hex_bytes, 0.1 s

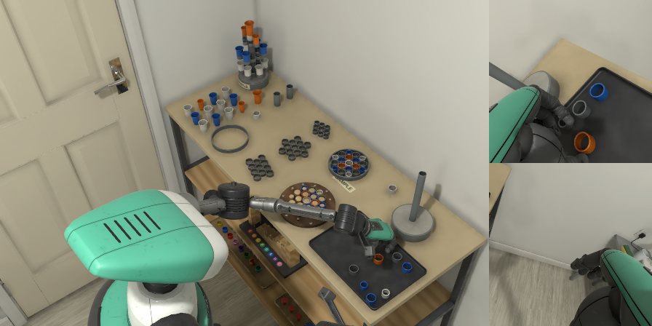R 188 1133 508, 0 100 0, 97 0 23, 96, tips 15 -12 123, 21 106 124, 4 106 125, -13 107 122, -28 104 102. L 284 1351 931, 3 100 0, -95 3 -33, 26, tips 15 -18 125, 15 -75 126, 7 -44 74, -10 -40 66, -21 -39 59. Base. Camera 1395, -6 71 70, 100 8 0

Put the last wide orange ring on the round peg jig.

8008008008008008000008008008008008008008008008008008008008008008008047FE852800800800CBA80C7AB800800859800800800800800800800800800800800800800
